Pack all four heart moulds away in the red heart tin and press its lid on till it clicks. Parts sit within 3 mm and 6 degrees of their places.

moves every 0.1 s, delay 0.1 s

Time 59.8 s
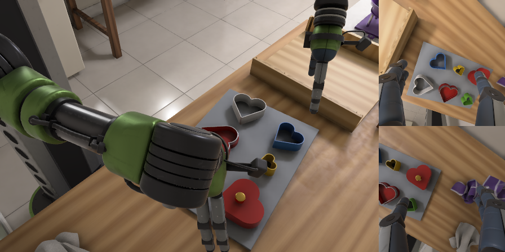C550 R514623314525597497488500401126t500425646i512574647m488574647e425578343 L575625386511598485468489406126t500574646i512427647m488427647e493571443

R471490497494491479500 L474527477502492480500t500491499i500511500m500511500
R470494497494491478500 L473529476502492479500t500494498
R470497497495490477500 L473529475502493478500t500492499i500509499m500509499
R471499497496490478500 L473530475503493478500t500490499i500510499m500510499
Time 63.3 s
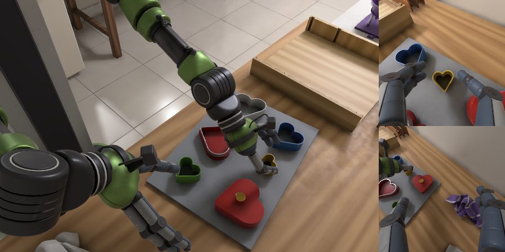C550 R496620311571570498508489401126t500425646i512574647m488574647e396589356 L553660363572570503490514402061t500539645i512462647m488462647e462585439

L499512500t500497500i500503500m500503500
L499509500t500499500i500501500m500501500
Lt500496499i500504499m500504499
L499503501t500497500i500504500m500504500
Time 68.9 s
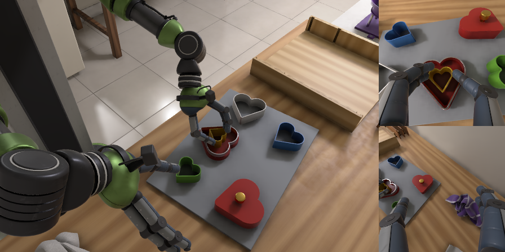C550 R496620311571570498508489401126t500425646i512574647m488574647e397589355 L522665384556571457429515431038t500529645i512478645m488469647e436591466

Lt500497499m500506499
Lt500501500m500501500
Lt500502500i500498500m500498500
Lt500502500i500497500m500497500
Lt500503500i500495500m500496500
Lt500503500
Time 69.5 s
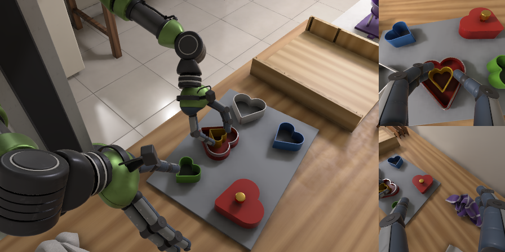C550 R496620311571570498508489401126t500425646i512574647m488574647e397589355 L522665384556571457429515431042t500531645i512476645m488467647e436591466

Li500493501m500499500
Lt500502500i500494501m500502500
Lt500503501i500493501m500501500
hold
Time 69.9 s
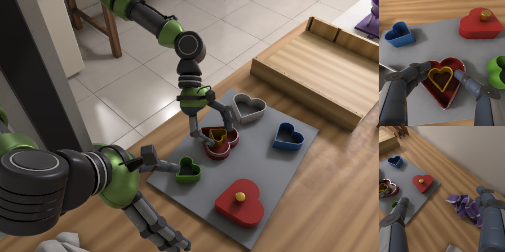C550 R496620311571570498508489401126t500425646i512574647m488574647e397589355 L522664384556571457429515431049t500533645i512470646m488465647e436591466

L499498500m500499500
Lt500501500
L499497500
hold
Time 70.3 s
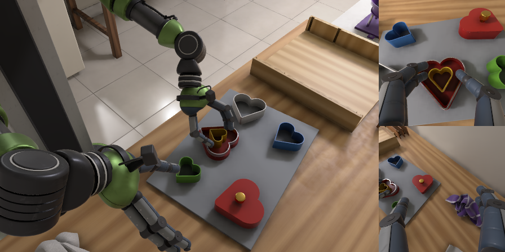C550 R496620311571570498508489401126t500425646i512574647m488574647e397589355 L522664384556571457429515431054t500536646i512466646m488465647e436591466

Li500499500
hold
hold
L500496501
L499492501t500502500i500498500m500498500
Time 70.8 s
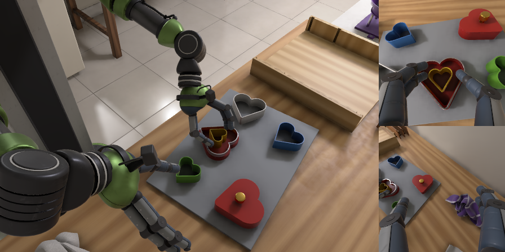C550 R496620311571570498508489401126t500425646i512574647m488574647e397589355 L522664384556571457429515431054t500536646i512465646m488465647e436591466

L497483498500497500500
L493477494500494500500t500504500i500496500m500496500
L486477486500488501500i500496500m500496500
L480482479500482501500t500504500i500496500m500496500
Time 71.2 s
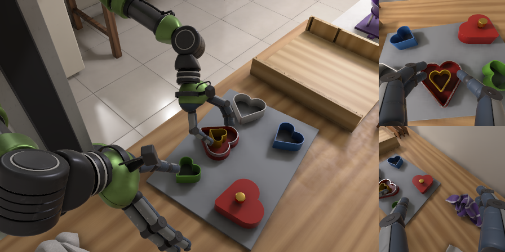C550 R496620311571570498508489401126t500425646i512574647m488574647e397589355 L521659383558571460431515429060t500539646i512463646m488462647e435591467

L475488474499478501500t500505500i500495500m500495500
L472493471499475501500
L471496469498474501500
L470497468497474501500
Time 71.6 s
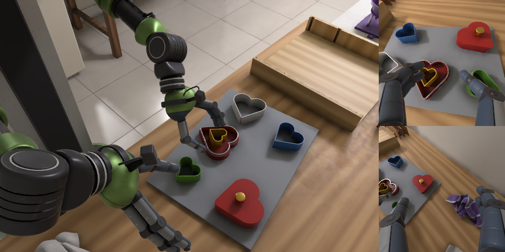C550 R496620311571570498508489401126t500425646i512574647m488574647e397589355 L514656376565572475450516415069t500544646i512458646m488457647e434591470

L470498467497474501500
L470499467497475501500
L472500470497476501500
L476502474497479501500
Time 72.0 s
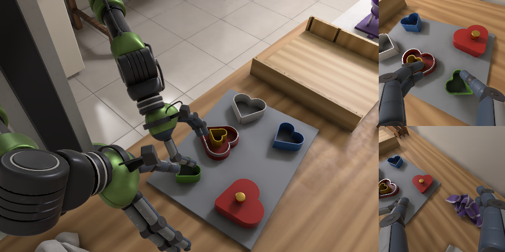C550 R496620311571570498508489401126t500425646i512574647m488574647e397589355 L506656367568572490472514405070t500544646i512457646m488457647e439591465

L483503482497484500500
L490505490
L495504496
L498503500
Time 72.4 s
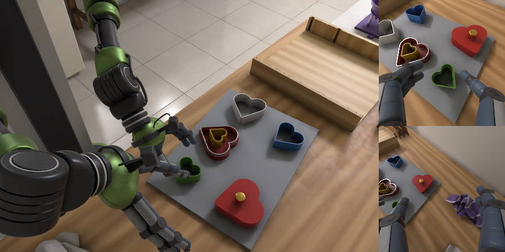C550 R496620311571570498508490401126t500425646i512574647m488574647e397589355 L500657360569572502491511401070t500544646i512457646m488457647e441591457

hold
hold
hold
L500501501
L500502500
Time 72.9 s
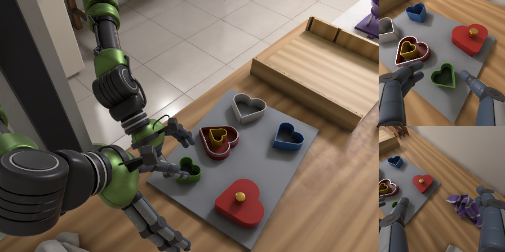C550 R496620311571570498508489401126t500425646i512574647m488574647e397589355 L500658360569573502492511401070t500544646i512457646m488457647e441591456

L500505501
L500509501
L500513501
L499515501t500497500i500502500m500503500
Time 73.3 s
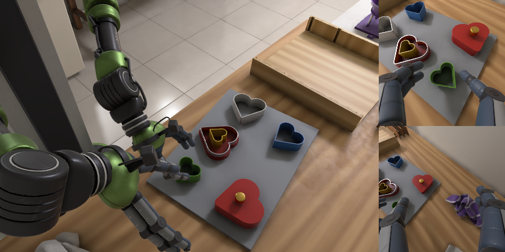C550 R496620311571570498508489401126t500425646i512574647m488574647e397589355 L500660360569572502492511401070t500544646i512457646m488457647e442591456

L499515501i500503500
L499513501i500504501m500503500
L499509501i500501501m500501500
L500505501t500495500i500503500m500504500
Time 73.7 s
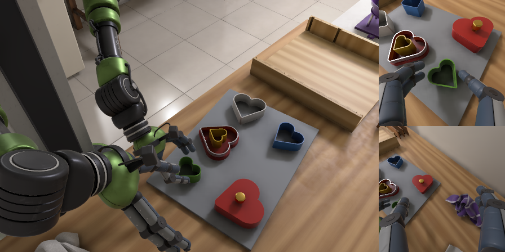C550 R496620311571570498508489401126t500425646i512574647m488574647e397589355 L500664360569572502492511401065t500542646i512460647m488459647e442591454

Lt500497500i500503500
L500501501m500502500
Lt500494499i500506499m500505499
L499500501t500496500i500504500m500504500
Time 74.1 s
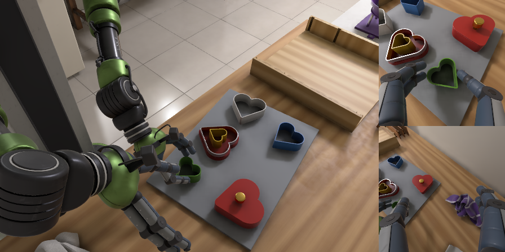C550 R496620311571570498508489401126t500425646i512574647m488574647e397589355 L500665360569573502492511401059t500539646i512463647m488462647e442591453

Lt500495500i500505500m500505500
Lt500498500i500501500m500502500
Lt500495499i500503499m500505499
Lt500492498i500504499m500507499
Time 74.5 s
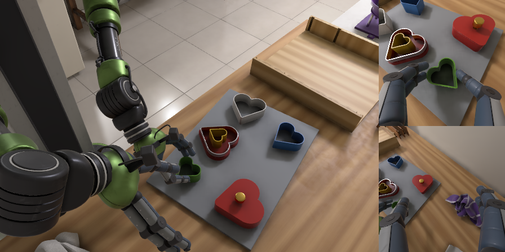C550 R496620311571570498508490401126t500425646i512574647m488574647e397589355 L500665360569573502492511401053t500536646i512467646m488464647e442591453

hold
Lt500492499i500505500m500510499
Lm500511499
Lt500492499
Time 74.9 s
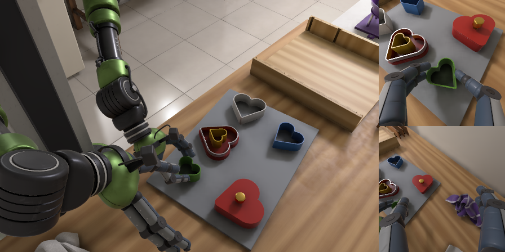C550 R496620311571570498508490401126t500425646i512574647m488574647e397589355 L500665360569573502492511401049t500533645i512472646m488463647e442591453

Li500502500m500512498
hold
L500499501t500494499i500499500m500510499
L500495501t500495499m500509499
L500488501t500496500i500498500m500508499
L500476501
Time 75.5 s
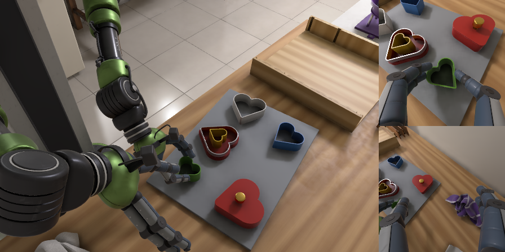C550 R496620311571570498508490401126t500425646i512574647m488574647e397589355 L500665360569573502492511401048t500533645i512473646m488463647e442591453

L500466502500501500500t500495499m500511498
L503466507500506500500t500492499i500502500
L507473511500512500500m500512499
L510484516500518500500
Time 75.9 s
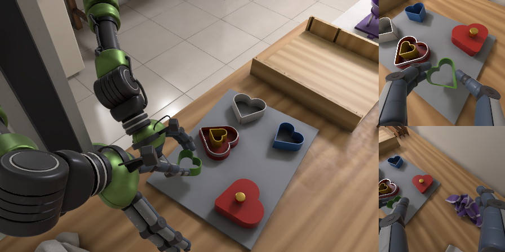C550 R496620311571570498508490401126t500425646i512574647m488574647e397589355 L500657360569573501490511401048t500533645i512472646m488464647e441591457

L513491518500522500500t500493499m500510499
L514496519500524500500t500495499i500498500m500509499
L515498519500525500500t500497500i500497501m500507499
L515498518499525499500t500498500i500496501
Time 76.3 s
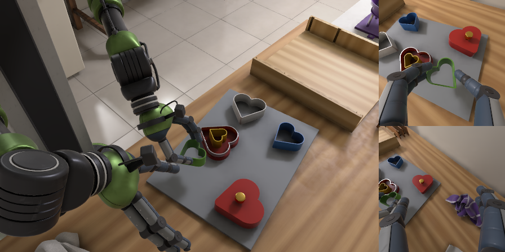C550 R496620311571570498508490401126t500425646i512574647m488574647e397589355 L504653365567573487470512405047t500533645i512474646m488463647e438591466

L515498518499525499500t500498500m500506499
L514498518499525499500i500499500m500507499
L514498517499525500500t500494499i500501500m500509499
L514498517499526500500t500492498i500503499m500510498
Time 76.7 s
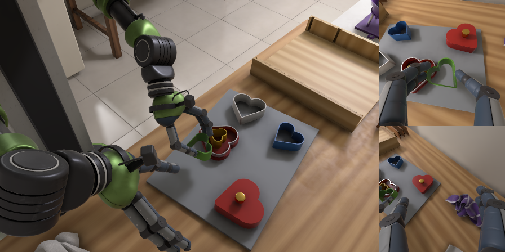C550 R496620311571570498508489401126t500425646i512574647m488574647e397589355 L509653370561573470446512417050t500534646i512471647m488464647e435591470

L515498517499526500500m500511498
L515498518499525499500m500510498
L515498518499525499500t500494499m500509499
L515499518500525500500t500495500i500499500
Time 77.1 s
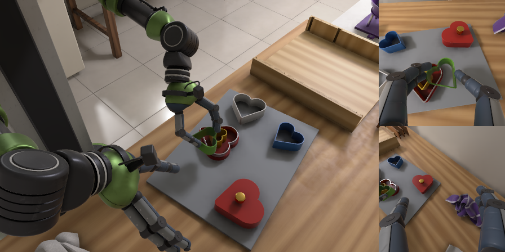C550 R496620311571570498508489401126t500425646i512574647m488574647e397589355 L513653375550573454425511435048t500533645i512473646m488463647e435591468

L515499518500525500500t500496500
L515499518500525500500m500508499
L515499518500525500500
L514500517500523500500m500509499
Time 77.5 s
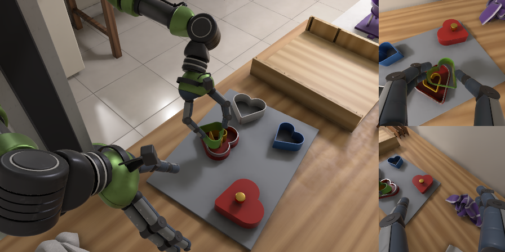C550 R496620311571570498508489401126t500425646i512574647m488574647e397589355 L517653380538573443412511455048t500534646i512473646m488464647e440591463

L513501516500520500500t500495499m500510499
L509502511500514500500t500494499
L505503507
L501503503501504500500m500509499
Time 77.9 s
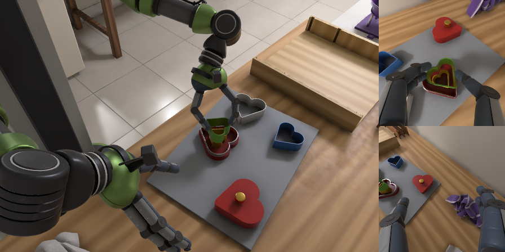C550 R496620311571570498508489401126t500425646i512574647m488574647e397589355 L522653385522572434403511479049t500534646i512472646m488464647e449591459

Lm500508499
L499501501
hold
Lt500495499
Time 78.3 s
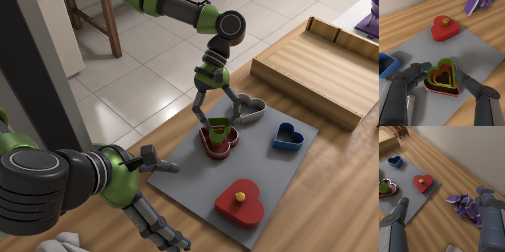C550 R496620311571570498508489401126t500425646i512574647m488574647e397589355 L522654386520573434402511483049t500534646i512472646m488464647e451590459

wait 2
L499502501m500509498
L499504501500500499500t500494499m500510498
L499509501
L500512501t500493499i500501500
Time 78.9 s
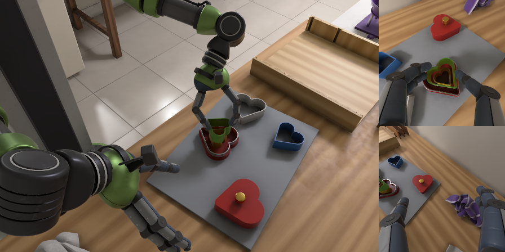C550 R496620311571570498508489401126t500425646i512574647m488574647e397589355 L522655386520573434402512483049t500534645i512472646m488464647e451590459

L500516501
L499519501
L499518501m500509499
L499516500t500494499
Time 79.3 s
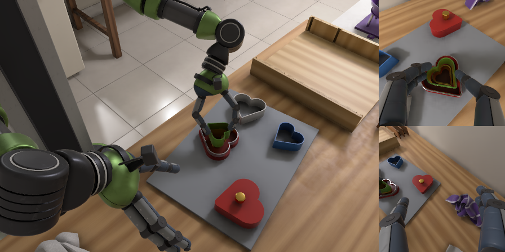C550 R496620311571570498508489401126t500425646i512574647m488574647e397589355 L522660386521572434402512483048t500534645i512473646m488464647e452590458

L499511500t500495499i500499500m500508499
L499507500
hold
L499501501m500509499
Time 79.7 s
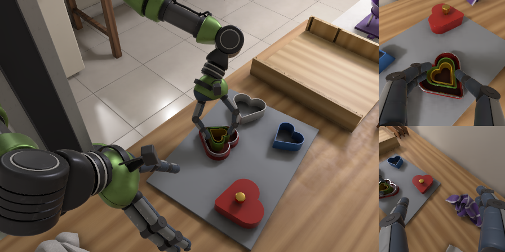C550 R496620311571570498508489401126t500425646i512574647m488574647e397589355 L522664386521572434402512483048t500534645i512473646m488464647e454590457

Lt500494499i500501500m500510499
Lt500493499m500511498
Lt500492499
Lt500493499
Lt500495499m500507499
Lt500498500m500502500
Lt500501500i500499500m500499500
Lt500503500i500497500m500498500
Lt500504500i500496500m500497500
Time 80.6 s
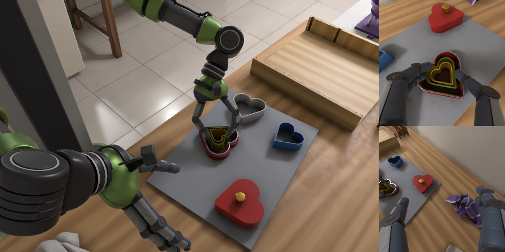C550 R496620311571570498508489401126t500425646i512574647m488574647e397589355 L522664386521573434402512483049t500534646i512473646m488462647e454590457

Lt500505500i500495500m500496500
Li500491501
Lt500504500m500499500
Lt500504500i500494501m500502500
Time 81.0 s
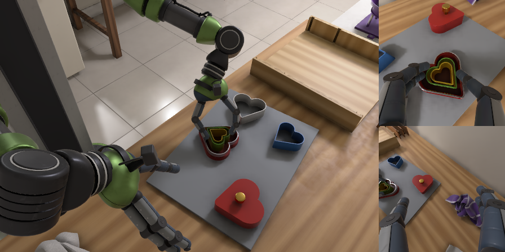C550 R496620311571570498508489401126t500425646i512574647m488574647e397589355 L522664386521573434402512483057t500537645i512468646m488459647e454590457

Lt500505500i500497500
Lt500507500i500497500m500501500
Lt500508500i500497500
L498499500
Lt500508500
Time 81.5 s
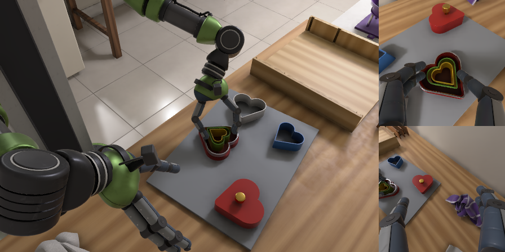C550 R496620311571570498508489401126t500425646i512574647m488574647e397589355 L522664386521572434402512483062t500539645i512461647m488460647e454590457

hold
L498499501
L499498501
Lt500497501
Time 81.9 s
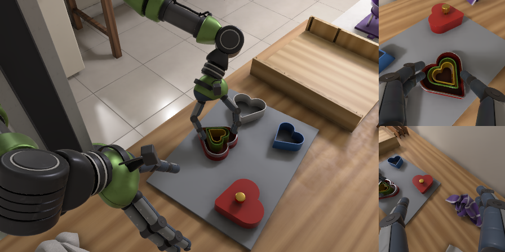C550 R496620311571570498508489401126t500425646i512574647m488574647e397589355 L522664386520573434402512483069t500546645i512460647m488460647e454590457

Lt500496500
Lt500496500
hold
hold
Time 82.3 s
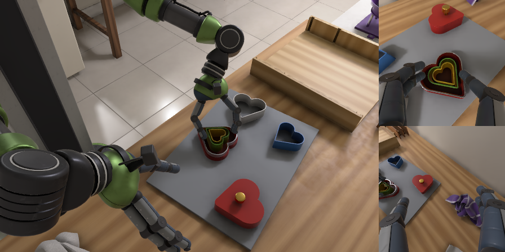C550 R496620311571570498508489401126t500425646i512574647m488574647e397589355 L522664386521573434402512483066t500542645i512460647m488460647e454590457

L499496500t500499500
L499492500t500501500i500498500m500498500
L502483501500498500500
L507477501500495500500t500504500i500496500m500495500
L516477501499489500500t500504500i500496500
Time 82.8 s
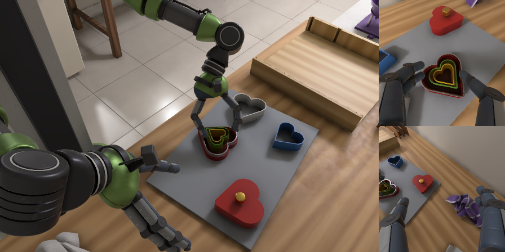C550 R496620311571570498508489401126t500425646i512574647m488574647e397589355 L523661386521573435402512482067t500543645i512458647m488459647e453590458

L524481501499483500500i500496500m500496500
L530488501499478500500t500505500i500495500m500495500
L533494501499476500500
L534497501499475500500t500505500i500495500m500495500
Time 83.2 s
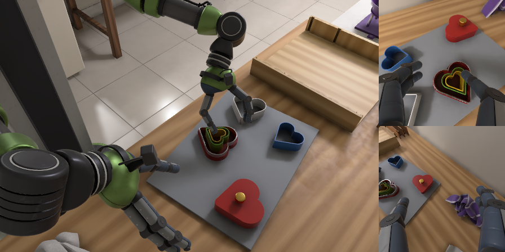C550 R496620311571570498508489401126t500425646i512574647m488574647e397589355 L530655386532572439407512465078t500548645i512453647m488453647e452590459

L535499501498474500500
L535499501498474500500
L534499500498474500500
L535499500499474500500
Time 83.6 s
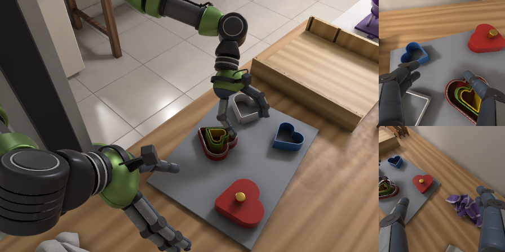C550 R496620311571570498508489401126t500425646i512574647m488574647e397589355 L542655387548572449420510440085t500552645i512450647m488450647e452590458

L535499500499474500500
L535499501499474499500
L535499501499475499500m500499500
L535499500499475499500
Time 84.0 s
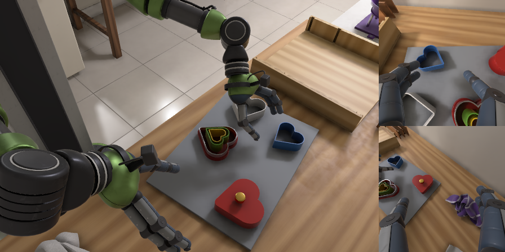C550 R496620311571570498508489401126t500425646i512574647m488574647e397589355 L554655387560571464440510420085t500552645i512449647m488450647e455590457

L535500500499475499500
L532501500499476499500
L528502500499479499500
L520504500499485500500
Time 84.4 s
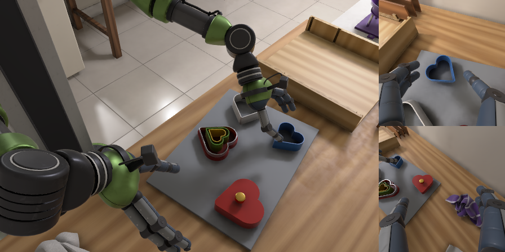C550 R496620311571570498508489401126t500425646i512574647m488574647e397589355 L565656387568571480463509407085t500552645i512449647m488449647e460588453

L511505501
L505504501
L501503501
L499501501500499499500
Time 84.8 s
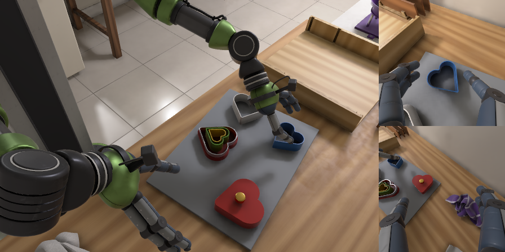C550 R496620311571570498508489401126t500425646i512574647m488574647e396589356 L569657387569571487473508404085t500552645i512449647m488449647e463587451

L499500500
hold
L499499500500500500500
hold
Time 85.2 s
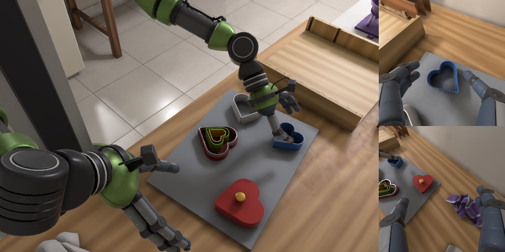C550 R496620311571570498508489401126t500425646i512574647m488574647e396589356 L569658387570570487474509404085t500552645i512449647m488449647e463587451

hold
L499504501
L499508501
L499513501
L499515501t500498500i500502500m500503500
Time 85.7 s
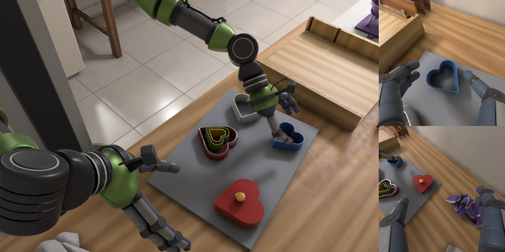C550 R496620311571570498508489401126t500425646i512574647m488574647e396589356 L569659387570571487473509404085t500552645i512449647m488449647e464587450

L500515500t500496500m500502500
L500513500i500503500m500502500
L499509501t500496500i500505500m500504500
L498505501t500497500m500504500
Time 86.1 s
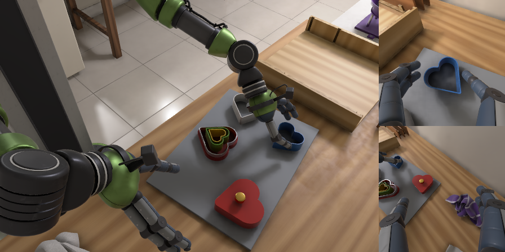C550 R496620311571570498508489401126t500425646i512574647m488574647e396589355 L569664387570571487473509404080t500548645i512452647m488451647e466586449

L499502501t500497500i500501500m500501500
Lt500493500i500504500m500504500
Lt500499500i500501500m500502500
Lt500496500i500504500m500504500
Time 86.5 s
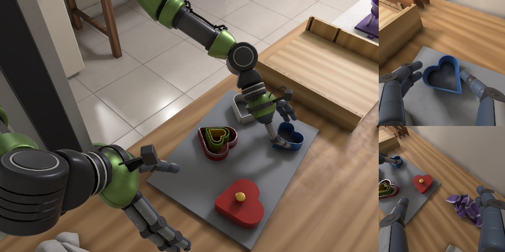C550 R496620311571570498508489401126t500425646i512574647m488574647e396589356 L569665387570571487473509404072t500543645i512456647m488454647e467586449

Lt500499500i500501500m500500499
Lt500495500i500503500m500503500
Lt500491500i500505500m500506500
Lt500489499i500507499m500509500
Lt500491499
Lt500490498i500506499m500513499
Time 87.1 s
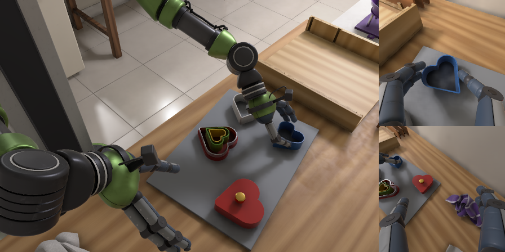C550 R496620311571570498508489401126t500425646i512574647m488574647e396589356 L569665387570571487473509404064t500539645i512462646m488454647e467586449

Lt500491499m500514499
Lt500492499m500512499
Lt500495500i500499501m500510500
Lt500497500i500497501m500508500
Lt500498500i500496501m500507500
L499494501t500498500m500506500
L499488501t500498500i500497500
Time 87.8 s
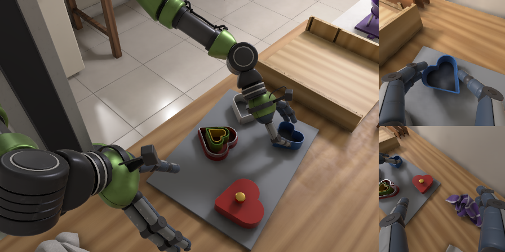C550 R496620311571570498508489401126t500425646i512574647m488574647e396589356 L569665387570571487473509404063t500539645i512464647m488454647e467586449

L498475501500501500500t500496500i500500499m500509500
L496466501500502500500t500492499i500503499m500511499
L488465501500507500500t500490498i500505499m500513499
L479472501500513500500t500489499i500505500
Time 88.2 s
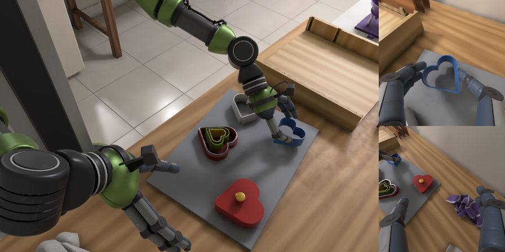C550 R496620311571570498508489401126t500425646i512574647m488574647e396589356 L569661387570571487473509404064t500540646i512463646m488455647e464587450

L470483501500519500500t500492499i500502500m500511499
L465491501500523500500t500495500i500499501m500509500
L463496500500526500500t500497500i500497501m500508500
L461498500499527500500t500498500i500496500m500507500
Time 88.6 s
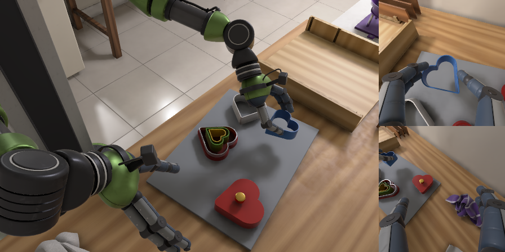C550 R496620311571570498508489401126t500425646i512574647m488574647e396589356 L561652387566571475457509410061t500538645i512467646m488454647e457589455

L461499500499527500500i500496500m500506500
L461499501499527500500t500498500
L461499500500527500500t500496500i500499500m500508500
L461500501500526500500t500493500i500502500m500511500
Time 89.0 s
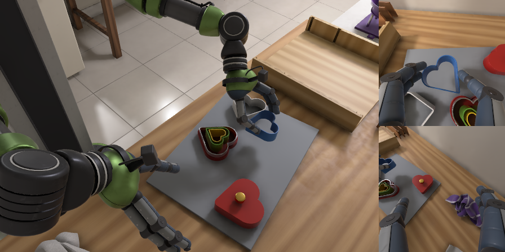C550 R496620311571570498508489401126t500425646i512574647m488574647e397589355 L549652386556570457433509426064t500540645i512463646m488454647e453590458

L461499500500526500500t500490498i500505499m500513499
L461500500500526500500t500489498i500505499m500513499
L461500500500527500500t500491499i500503500m500511500
L462500500500527501500t500495500i500499501m500509500
